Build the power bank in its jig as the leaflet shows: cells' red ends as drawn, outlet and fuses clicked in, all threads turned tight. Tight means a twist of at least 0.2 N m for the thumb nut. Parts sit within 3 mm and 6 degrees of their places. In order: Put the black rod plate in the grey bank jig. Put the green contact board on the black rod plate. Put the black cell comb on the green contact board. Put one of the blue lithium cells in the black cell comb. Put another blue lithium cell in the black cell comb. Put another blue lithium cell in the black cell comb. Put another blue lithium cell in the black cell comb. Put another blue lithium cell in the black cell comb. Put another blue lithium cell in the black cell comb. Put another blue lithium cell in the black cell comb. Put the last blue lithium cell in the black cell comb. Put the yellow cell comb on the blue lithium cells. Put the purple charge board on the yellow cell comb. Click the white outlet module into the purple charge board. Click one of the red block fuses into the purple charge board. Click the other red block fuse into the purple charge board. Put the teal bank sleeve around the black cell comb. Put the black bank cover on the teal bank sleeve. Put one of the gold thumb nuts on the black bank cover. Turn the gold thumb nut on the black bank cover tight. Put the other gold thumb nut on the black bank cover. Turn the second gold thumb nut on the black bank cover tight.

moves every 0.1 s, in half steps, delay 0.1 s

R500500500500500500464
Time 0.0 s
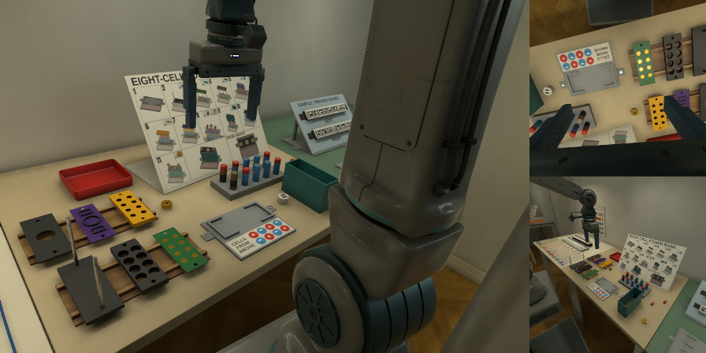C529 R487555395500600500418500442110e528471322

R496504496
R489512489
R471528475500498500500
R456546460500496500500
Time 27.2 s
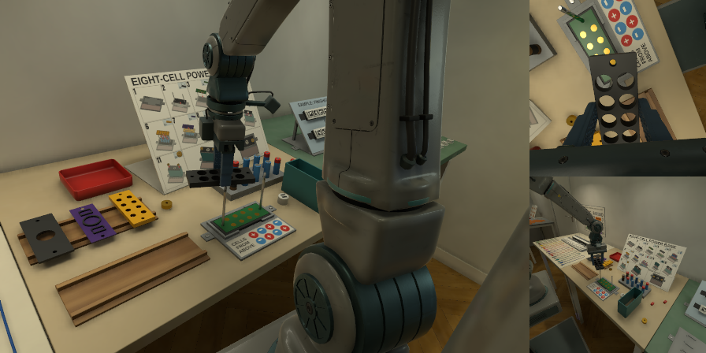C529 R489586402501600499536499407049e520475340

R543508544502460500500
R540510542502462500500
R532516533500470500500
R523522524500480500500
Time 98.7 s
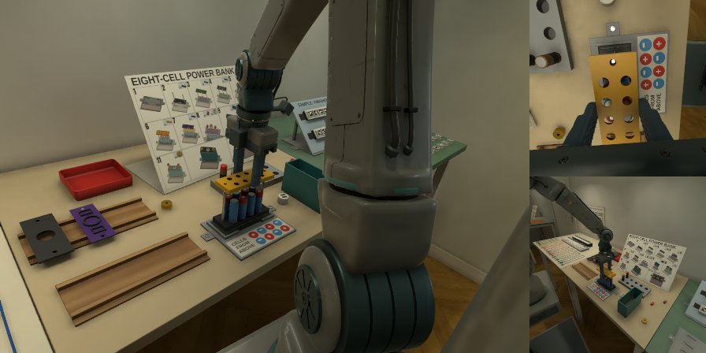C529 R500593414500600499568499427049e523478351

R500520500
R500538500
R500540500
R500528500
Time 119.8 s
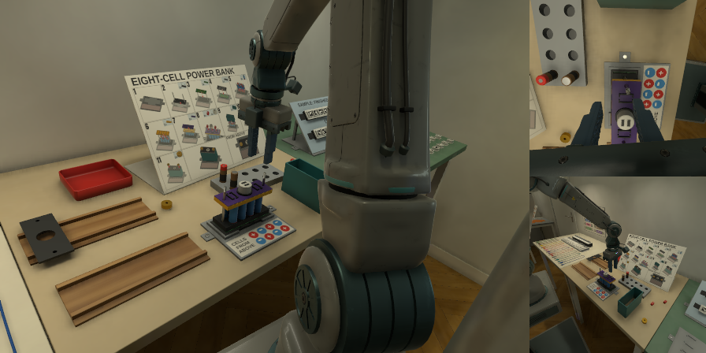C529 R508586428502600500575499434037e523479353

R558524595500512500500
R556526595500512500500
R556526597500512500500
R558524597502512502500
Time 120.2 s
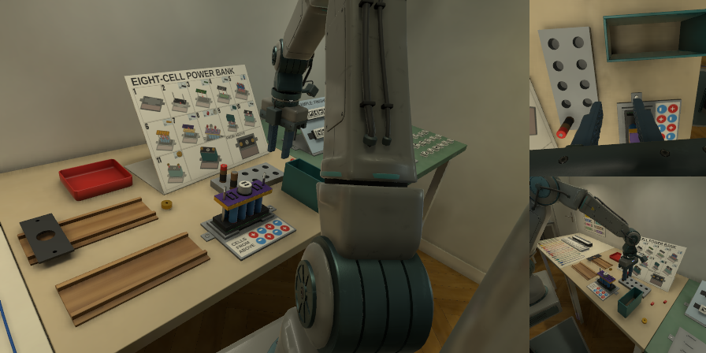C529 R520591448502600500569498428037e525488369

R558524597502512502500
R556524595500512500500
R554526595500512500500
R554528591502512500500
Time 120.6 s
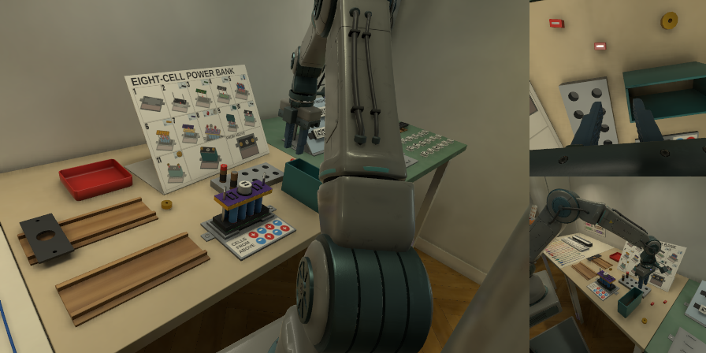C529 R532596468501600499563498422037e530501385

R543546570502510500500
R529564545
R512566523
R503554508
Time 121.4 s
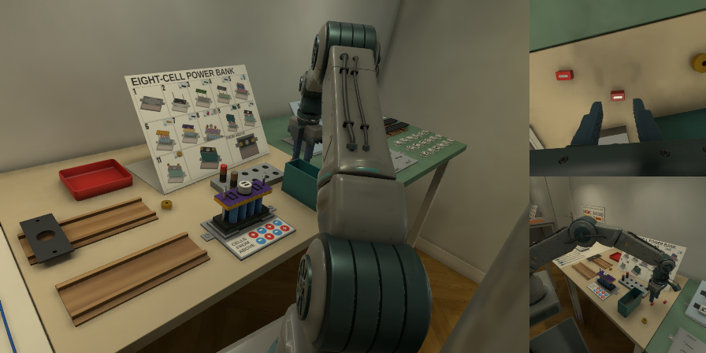C529 R540612481501600499558499419037e534521399

R500502500
R500518500
R500536500
R500542500e493516509
R500538500
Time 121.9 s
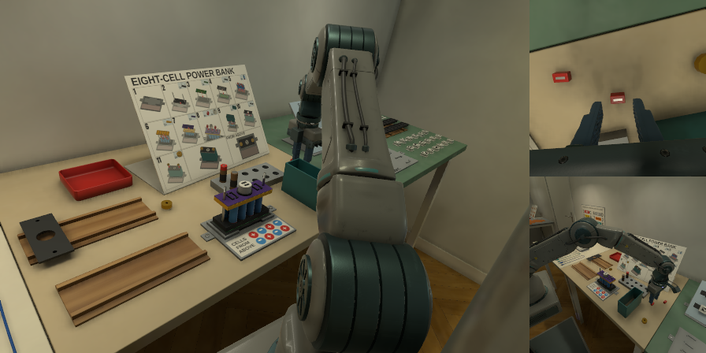C529 R540616481501600499558499418037e534522400

R500522500
hold
R500500500
R498500498500500500464
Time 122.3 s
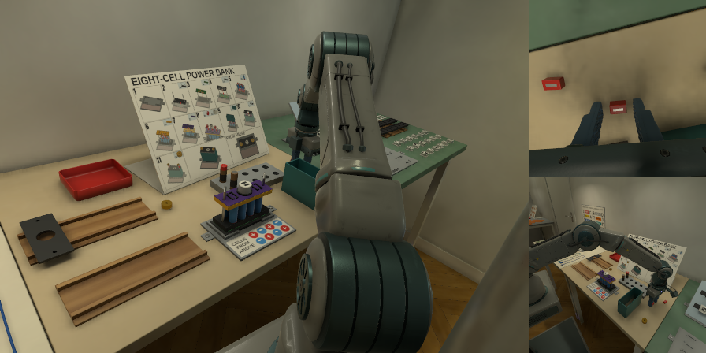C529 R540621481501600499558499418037e533525402

hold
hold
hold
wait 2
R500478500
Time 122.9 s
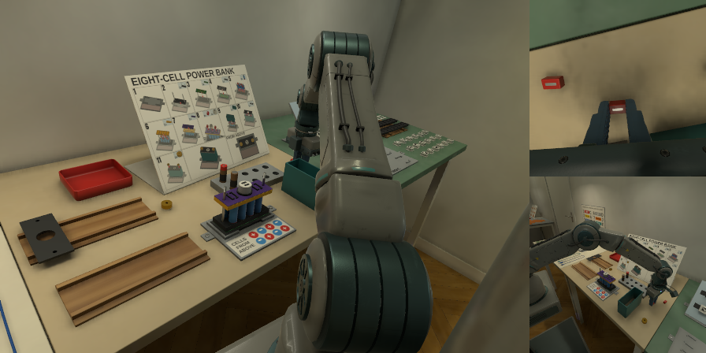C529 R540621481501600499558499418019e533524402

R498456500
R487444491
R471448477500498502500
R447456457498496504500
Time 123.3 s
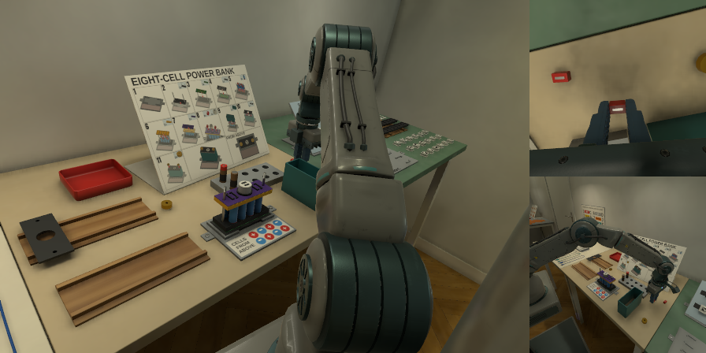C529 R539614480501600500558499418019e533521400

R430464443499496506500
R421470432499496506500
R422470426499496506500
R430470421499496506500
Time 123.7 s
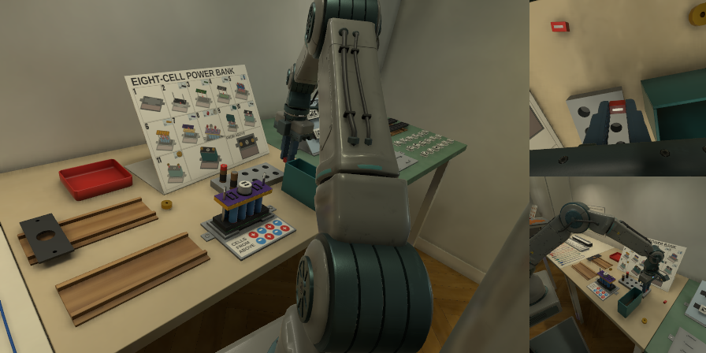C529 R526606470498600499560501420019e529508391

R435470416499496506500
R444470409499494506500
R450468405499494506500
R458470402499496506500
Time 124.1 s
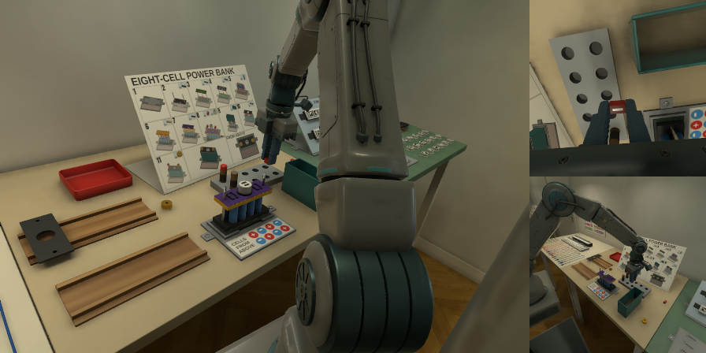C529 R512600452493600499563503422019e525495379

R460470402497496506500e492450426
R460470402496496504500
R458470402498494504500
R458470402499494506500
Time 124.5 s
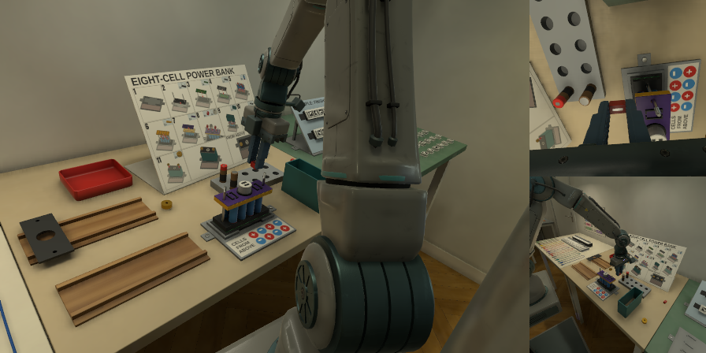C529 R503594432490599498565505424019e524484363

R462474403497496506500
R465494415497496506500
R473518432
R484536463498498502500
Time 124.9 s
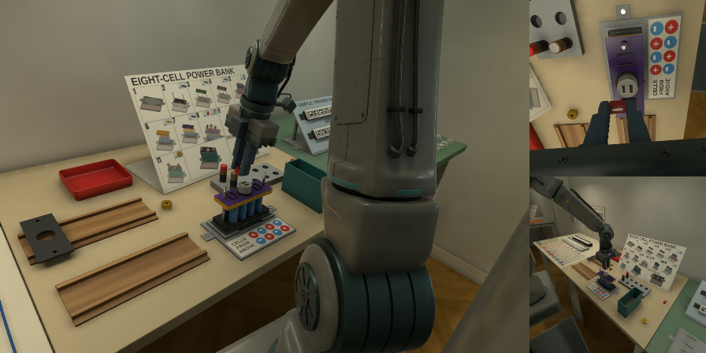C529 R495589413486599497567507426019e524477348

R495540486
R500528498
hold
hold
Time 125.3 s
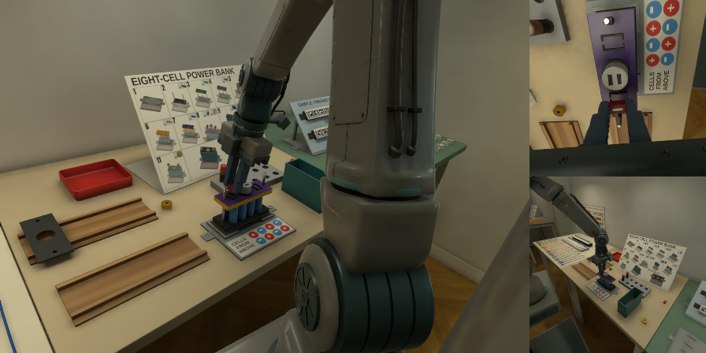C529 R493596408485599496567507427019e524478350

hold
R500506502
R500510502
R500510502
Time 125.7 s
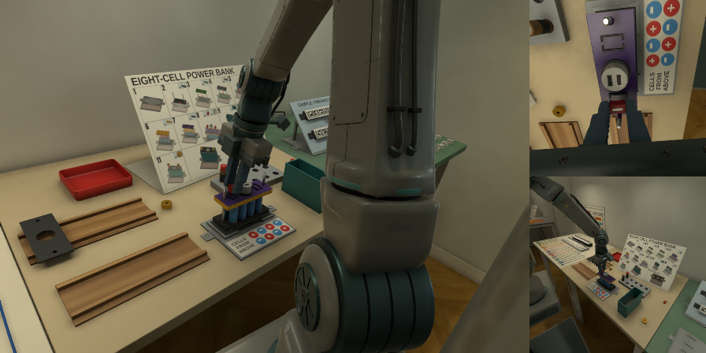C529 R493597408485599496567508427019e524478350

R502506502
R506504499
R508504499500500498500
R504504500503500492500
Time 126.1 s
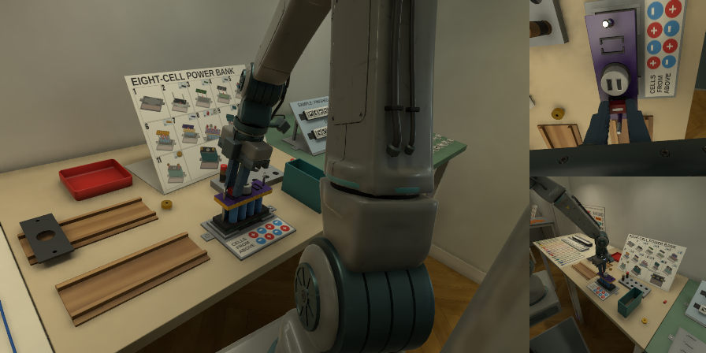C529 R494598408485599496567508427019e524478351

R498506500504500483500
R496508500506500477500
R496510500504500478500
R496508500503500486500
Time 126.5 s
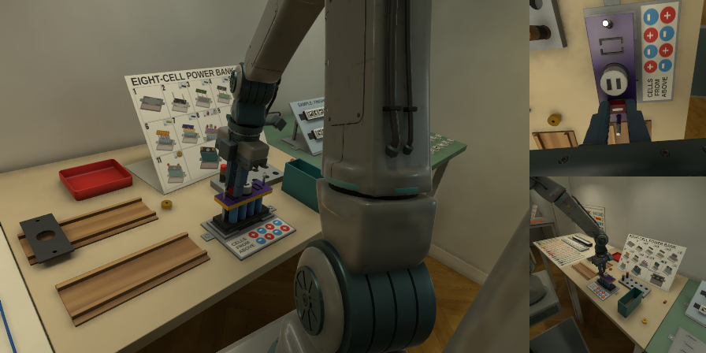C529 R494598408494600499568503427019e521478350

hold
hold
hold
R498498500499500506500
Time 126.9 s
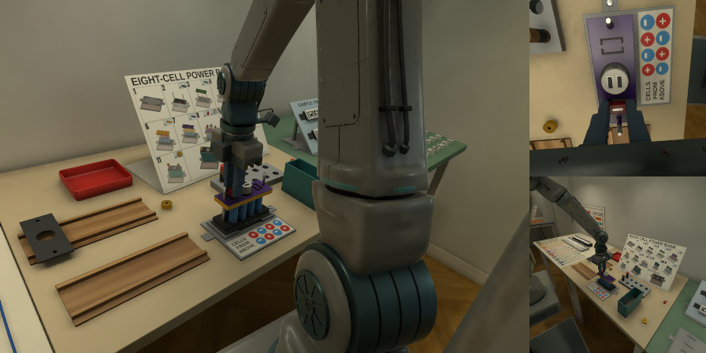C529 R494599408501600500568499427019e518479350

R498490500497500512500
R500486500496500521500
R500488498494500525500
R500492500496500519500
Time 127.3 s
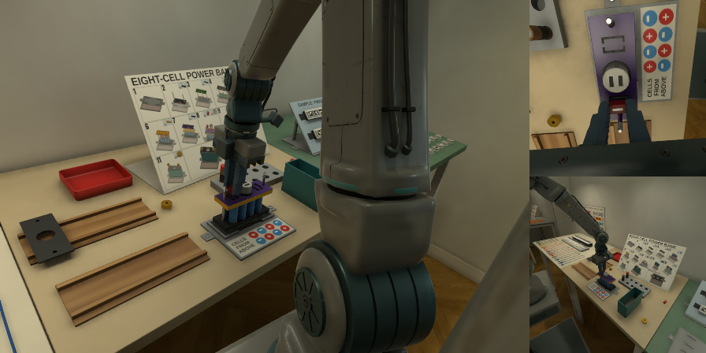C529 R493597408493600498568503427019e521478350

hold
hold
hold
R500506500498500502500
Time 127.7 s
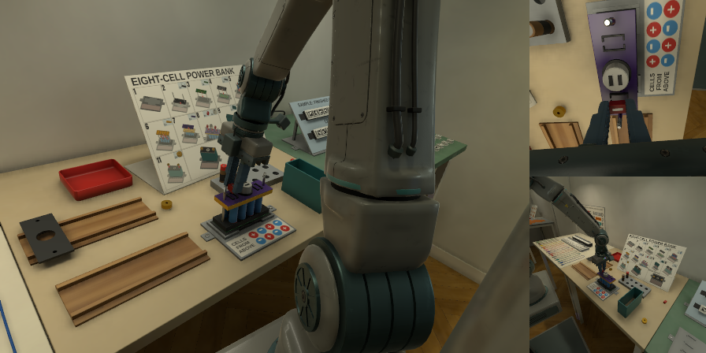C529 R493596408485599496568507427019e524478350

R500510500
R500512502498500502500
R502508500
R506504499
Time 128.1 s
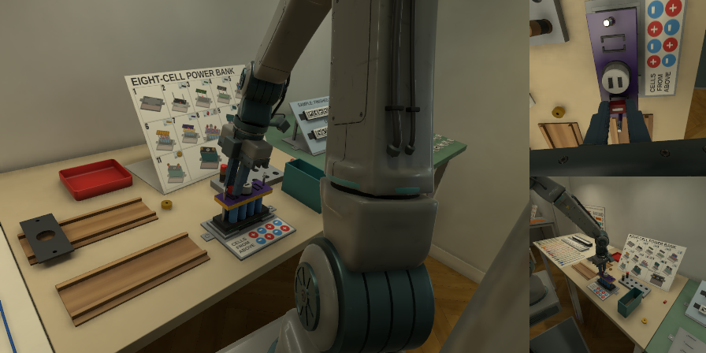C529 R493598408484599495568507427019e524478351

R508502499500500498500
R504502500501500492500
R498504500504500483500
R496506502506500477500
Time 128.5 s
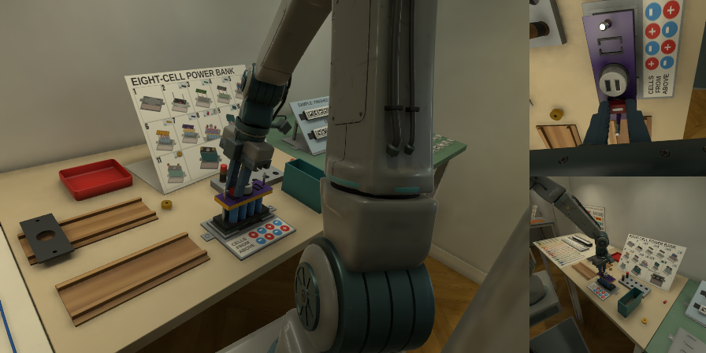C529 R494598408486599495568506427019e523478351

R496506500506500477500
R498506500
hold
hold
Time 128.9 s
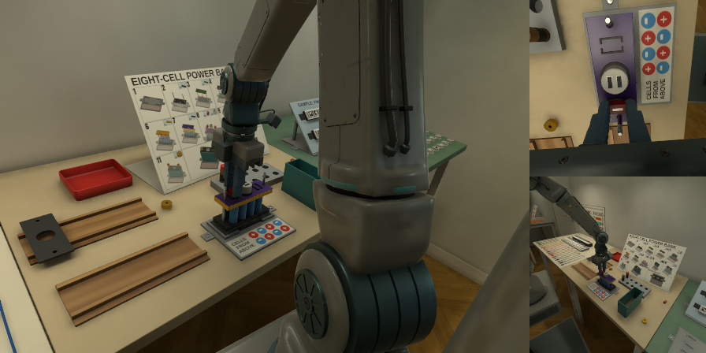C529 R493599408499600499568500427019e519479351

R498512500
R500516500
R500518500
R500520500498500498500
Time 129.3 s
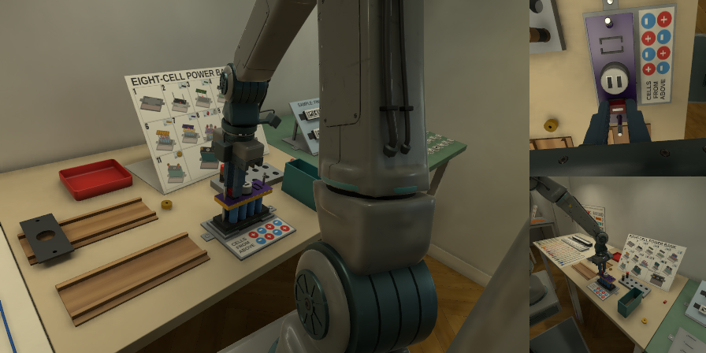C529 R494599408499600499568500427019e519479351

hold
hold
R498510500
R498496500
